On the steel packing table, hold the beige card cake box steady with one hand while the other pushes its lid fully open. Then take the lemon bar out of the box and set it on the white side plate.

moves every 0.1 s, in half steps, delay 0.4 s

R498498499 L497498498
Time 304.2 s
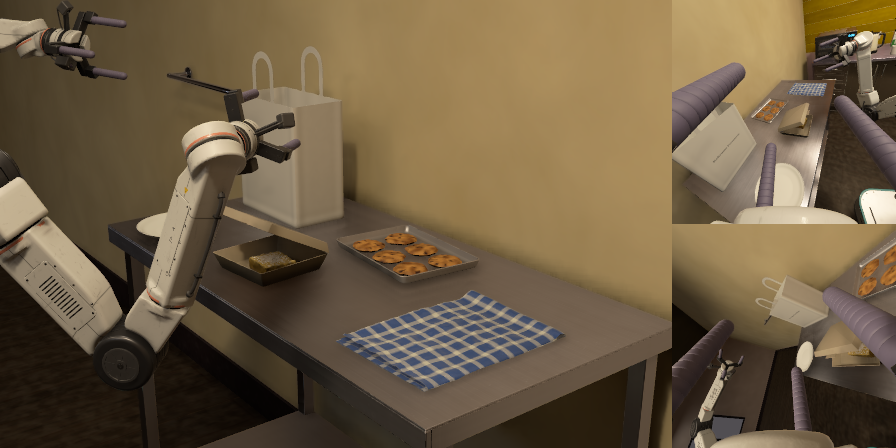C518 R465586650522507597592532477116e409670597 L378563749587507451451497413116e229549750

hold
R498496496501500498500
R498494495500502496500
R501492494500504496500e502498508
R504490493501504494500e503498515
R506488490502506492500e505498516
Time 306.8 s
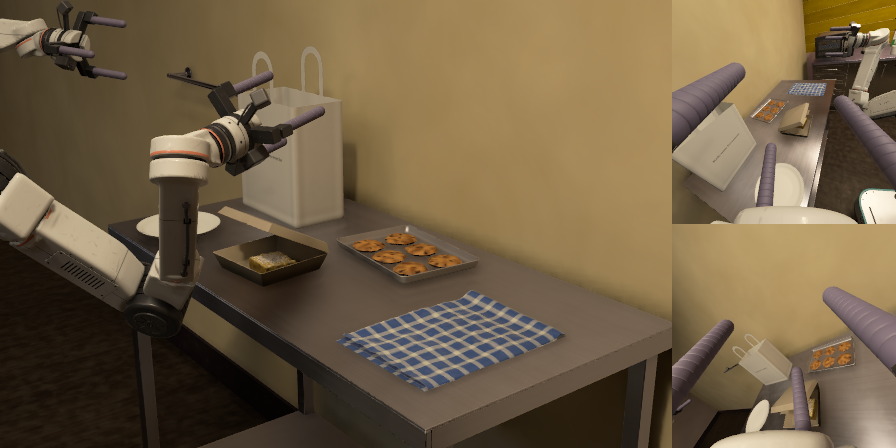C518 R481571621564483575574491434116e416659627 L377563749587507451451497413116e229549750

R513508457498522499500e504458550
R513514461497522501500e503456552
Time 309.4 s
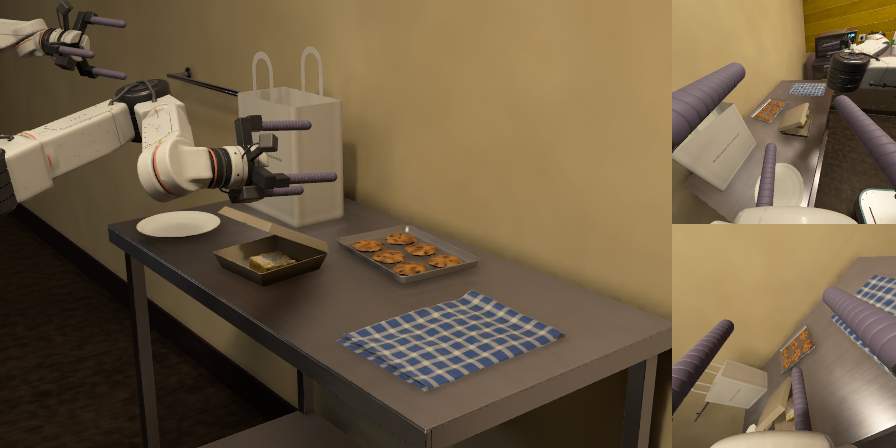C518 R489594617585511552551511415116e407582676 L377563749587507451451497413116e228549750

R485484535504488505500e474460501
R484486532504488505500e474462501
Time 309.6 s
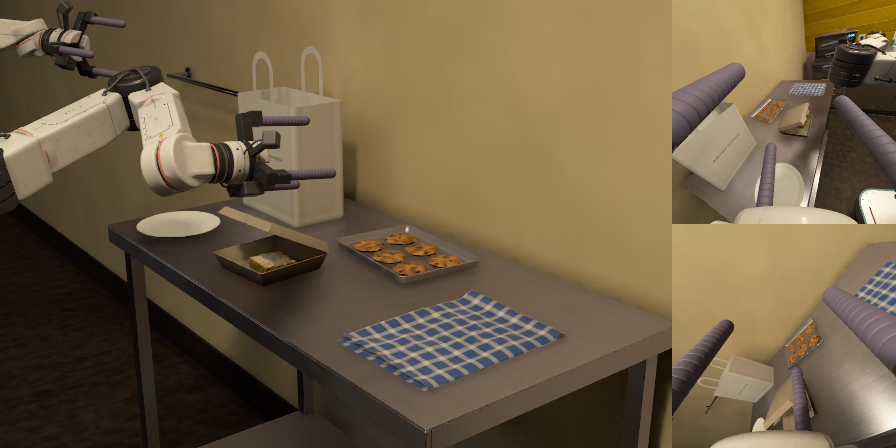C518 R488593621582512556554515417116e404576677 L377563749587507451451497413116e228549750

R486486529502490504500e475466500
R485484526502490504500e475470500
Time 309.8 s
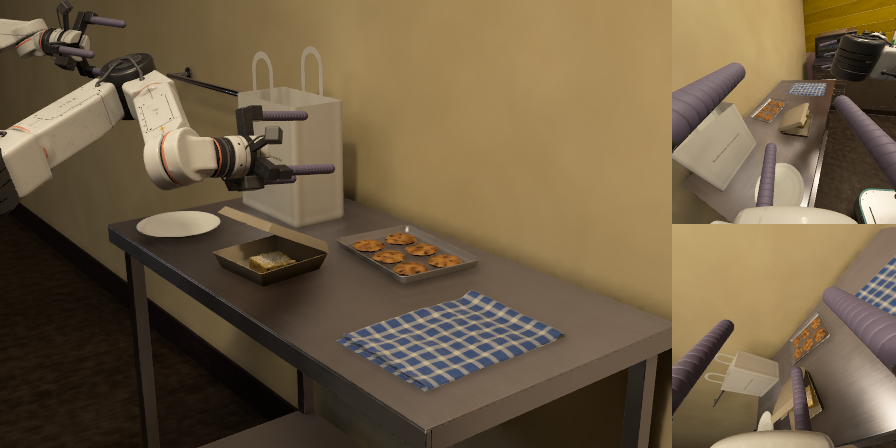C518 R487592626579513559557518420116e401570677 L377563749587507451451497413116e228549750

R485484526502490504500e477474501
R485486522501492503500e478476499
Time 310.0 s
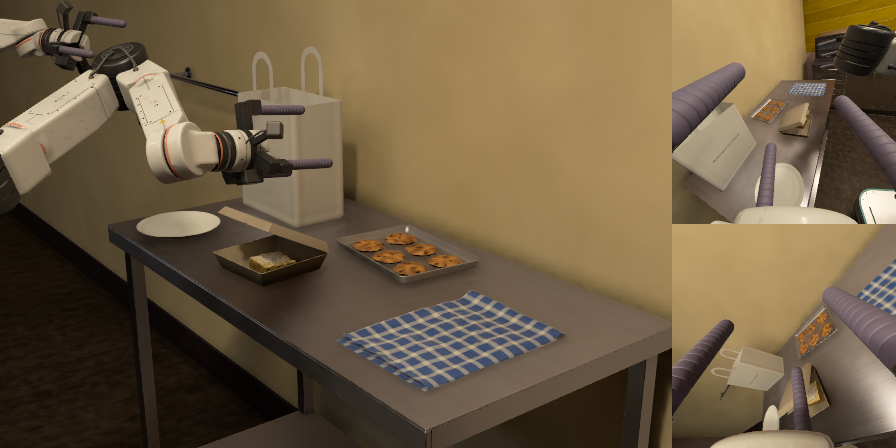C518 R486590630576513563560520423116e398565677 L377563749587507451451497413116e228549750

R486486520501492503500
R486486517501492503500
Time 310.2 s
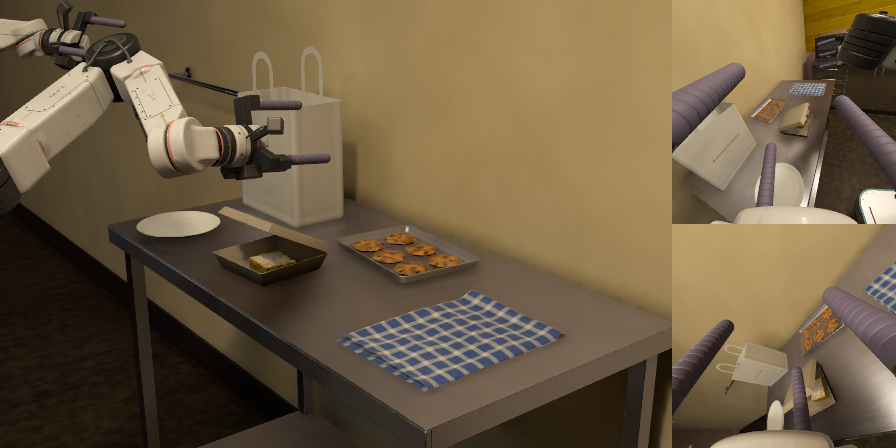C518 R484589633574514566563522425116e396561677 L377563749587507451451497413116e228549750

R487488515501492503500
R490490513502494501500e488484498
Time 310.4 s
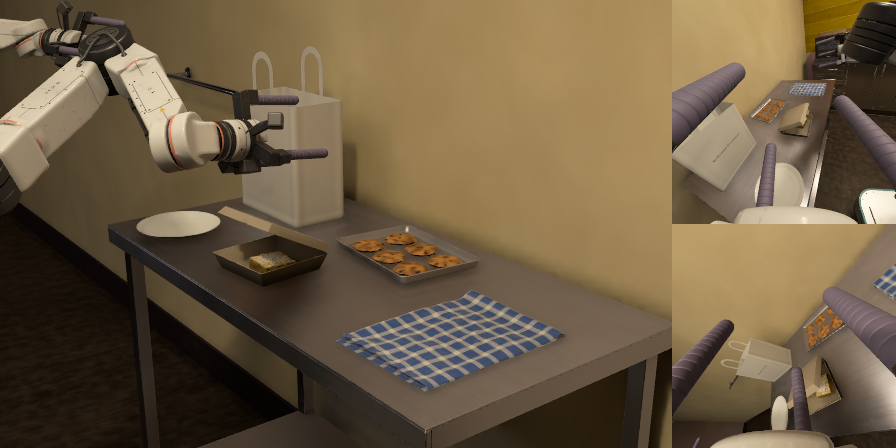C518 R483587636571514569565524428116e393558677 L377563749587507451451497413116e228549750

R492490509500496500500
R492490507500496500500
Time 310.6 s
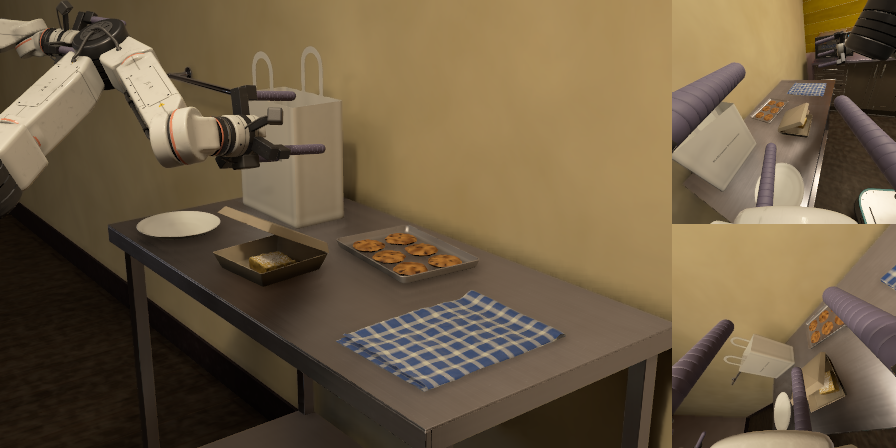C518 R481586639569515571567524430116e391555676 L377563749587507451451497413116e228549750

R493494505
R494496503500498500500
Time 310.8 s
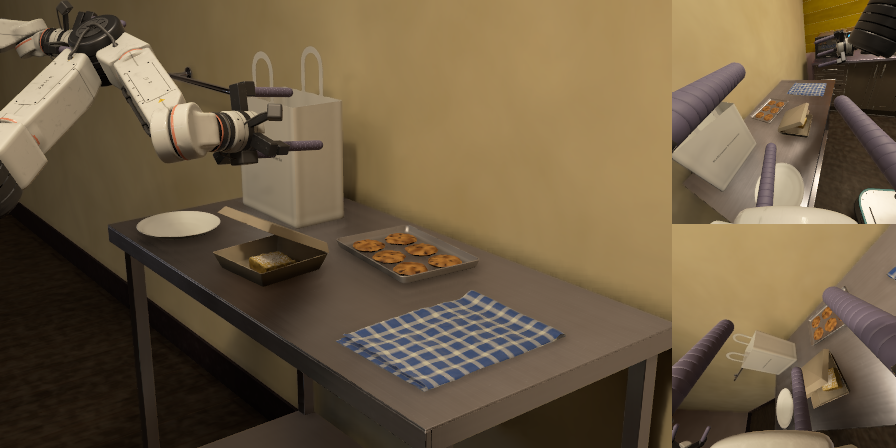C518 R480585641567515573568525432116e389553676 L377563749587507451451497413116e228549750

R497496501500498500500
hold
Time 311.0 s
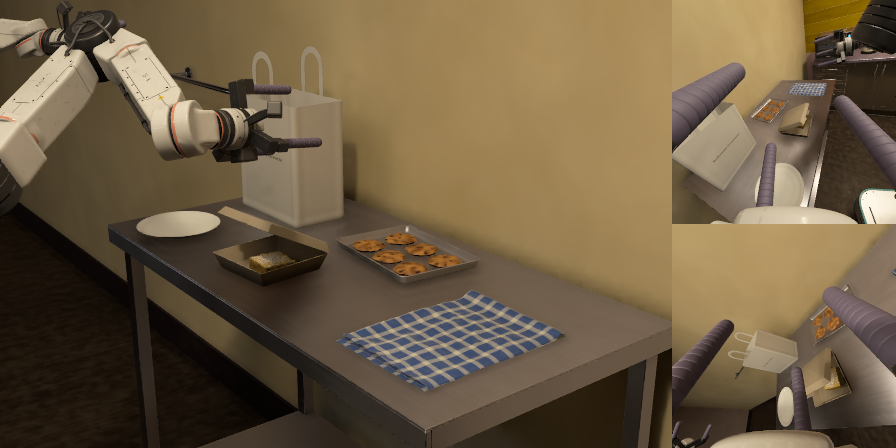C518 R479584642566515574569525433116e388551676 L377563749587507451451497413116e228549750

hold
hold
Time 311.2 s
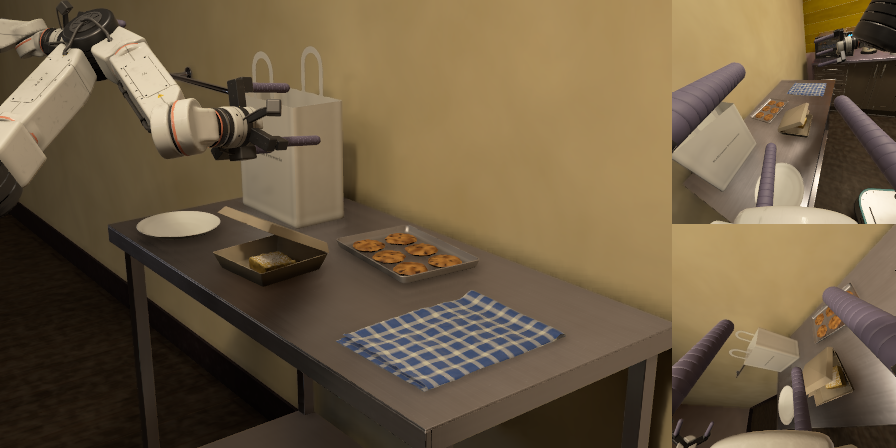C518 R479583643565515574570525433116e387550676 L377563749587507451451497413116e228549750

hold
hold
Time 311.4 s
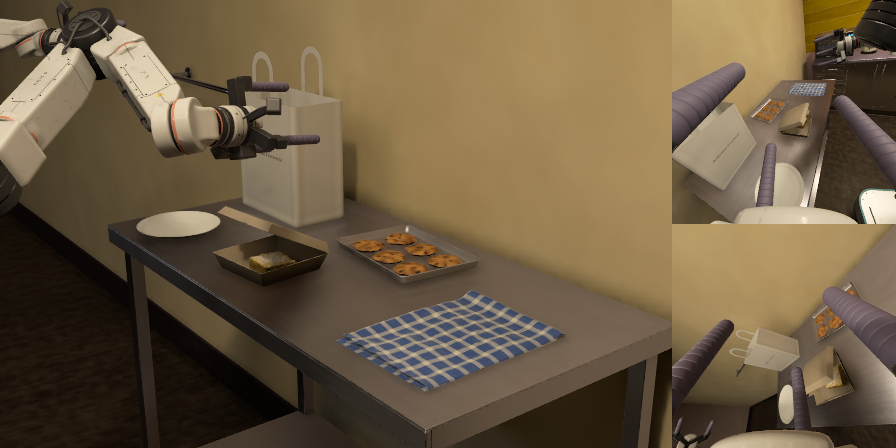C518 R479583643565515575570525434116e387550675 L377563749587507451451497413116e228549750

R496498495
hold
R498498495
hold
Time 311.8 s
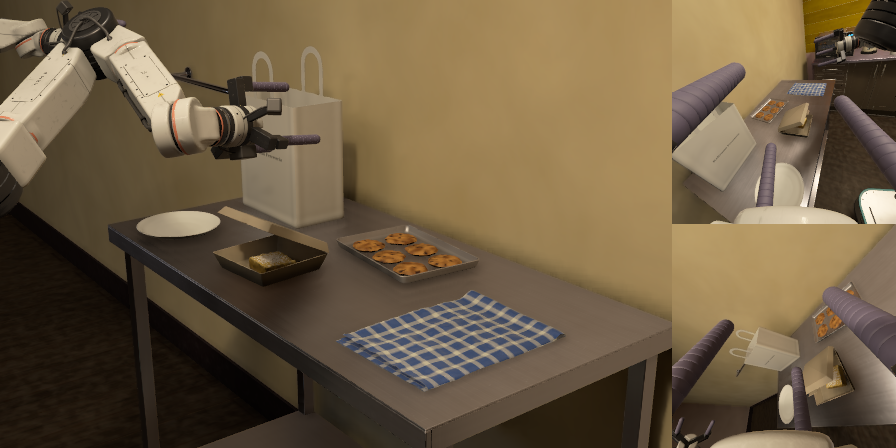C518 R479583643565515575570525434116e387550675 L377563749587507451451497413116e228549750

hold
R497504501499498502500 L507512488503502502500
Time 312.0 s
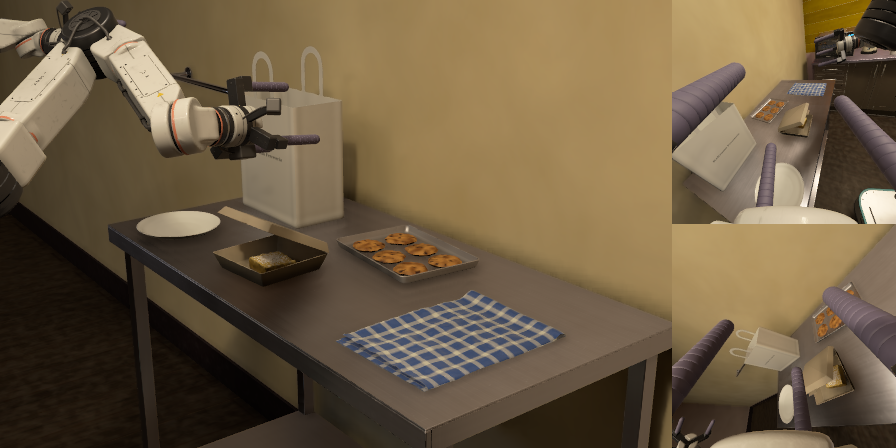C518 R478583643565515575570525434116e387549675 L377563749587507451451497413116e228549750

R494512506495496504500 L517528478509504505500
R494522510493496508500 L531546462514506508500
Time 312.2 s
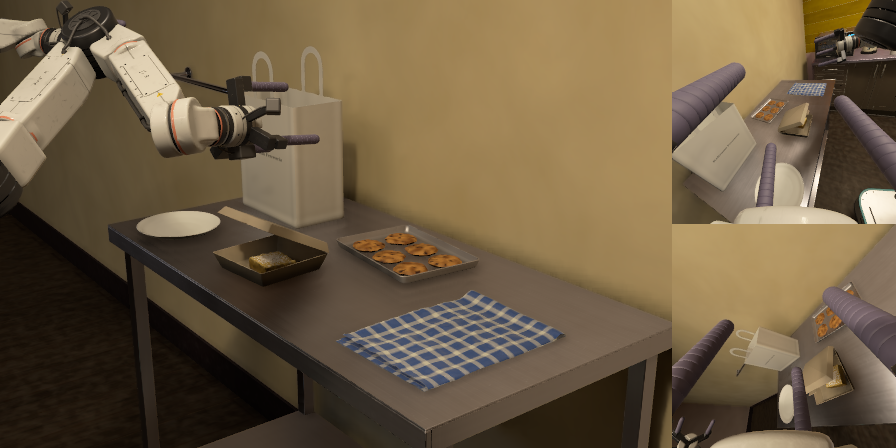C518 R478583643565515575570525434116e387549675 L377563749587507451451497413116e228549750

R494530515491494508500 L542562450520508509500
R494540519487492511500 L546574443524510511500
